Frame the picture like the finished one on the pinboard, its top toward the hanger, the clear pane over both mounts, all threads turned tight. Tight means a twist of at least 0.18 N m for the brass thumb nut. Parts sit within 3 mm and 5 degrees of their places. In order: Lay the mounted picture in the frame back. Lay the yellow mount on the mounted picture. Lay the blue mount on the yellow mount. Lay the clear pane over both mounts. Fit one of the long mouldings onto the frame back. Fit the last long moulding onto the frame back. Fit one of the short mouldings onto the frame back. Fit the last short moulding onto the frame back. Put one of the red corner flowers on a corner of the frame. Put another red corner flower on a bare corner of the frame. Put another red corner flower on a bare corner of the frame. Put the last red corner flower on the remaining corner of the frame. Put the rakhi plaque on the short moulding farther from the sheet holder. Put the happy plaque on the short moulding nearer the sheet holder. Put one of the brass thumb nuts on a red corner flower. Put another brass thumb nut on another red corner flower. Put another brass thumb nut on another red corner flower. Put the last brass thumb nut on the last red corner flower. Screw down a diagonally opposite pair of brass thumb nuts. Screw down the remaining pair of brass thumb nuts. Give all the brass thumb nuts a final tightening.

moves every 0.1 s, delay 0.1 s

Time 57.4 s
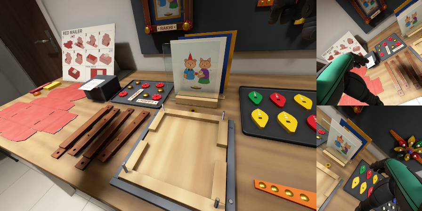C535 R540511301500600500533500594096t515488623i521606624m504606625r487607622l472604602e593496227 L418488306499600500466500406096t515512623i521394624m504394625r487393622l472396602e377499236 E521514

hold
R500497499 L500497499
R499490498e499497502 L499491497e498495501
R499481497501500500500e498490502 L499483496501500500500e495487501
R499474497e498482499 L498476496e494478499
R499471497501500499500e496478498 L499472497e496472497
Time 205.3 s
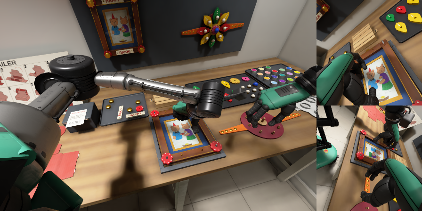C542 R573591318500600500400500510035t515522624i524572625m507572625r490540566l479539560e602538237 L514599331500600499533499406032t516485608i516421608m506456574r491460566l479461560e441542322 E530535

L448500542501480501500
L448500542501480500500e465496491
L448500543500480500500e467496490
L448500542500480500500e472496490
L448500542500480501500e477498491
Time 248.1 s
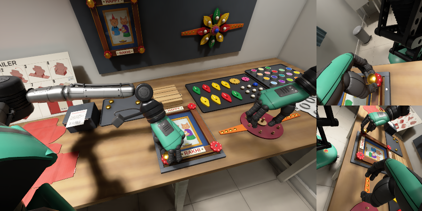C542 R573592318500600500400500510035t515522624i524572625m507572625r490540566l479539560e602538237 L495606302500600500443500582019t517472625i524438626m507438625r490457556l478458551e402545307 E530535

L500500500500554500500
L500500500500548501500e542504519
L500500500500539501500
L500500500501523501500t498490497
L500500500501510500500
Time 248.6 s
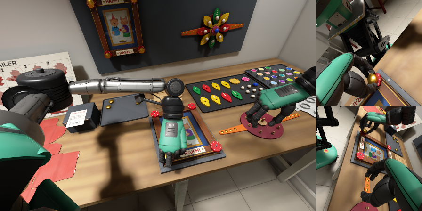C542 R573592319500600500400500510035t515522624i524572625m507572625r490540566l479539560e602538237 L495606302500600500521500598019t517472625i525438626m507438625r490457556l478458551e423547318 E530535

hold
L500500500500500500500
hold
Lt500495499i499503499m500502499
Lt501500500i500501500m500501500
L501499500t500501500i500499500m500499500
L501498500t500502500i500498500m500498500
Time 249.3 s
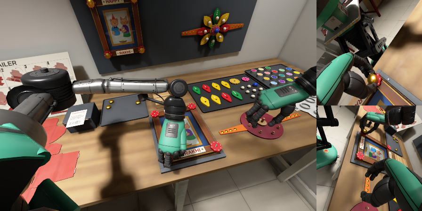C542 R573592319500600500400500510035t515522624i524572625m507572625r490540566l479539560e602538237 L495606302500600500522500597021t516473625i525437626m507437626r490457556l478458551e424547318 E530535

L500492502500499500500t499502500i500498500m500498500
L498480503500497500500t500503500i500497500m500497500
L493477514500487500500t499503500i499494500m500494500r500502503l501502502
L487485531500473500500r500503504l500501503
L481495545500461500500i499497500m500497500r500502506l501502506
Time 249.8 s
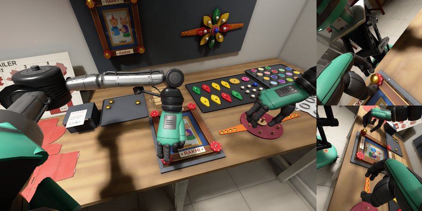C542 R573592319500600500400500510035t515522624i524572625m507572625r490540566l479539560e602538237 L494600305500600500511500599030t516476625i524431626m507432626r490458558l478459552e421545318 E530535

L477499550500456500500l500501504e461492481
L477500551500455500500r500500503e464492480
L478499552500455500500r500500502l500500502e470494481
L478499551501455500500t500499500r500500502e473494481
L478500551501455500500r500500502l500500502
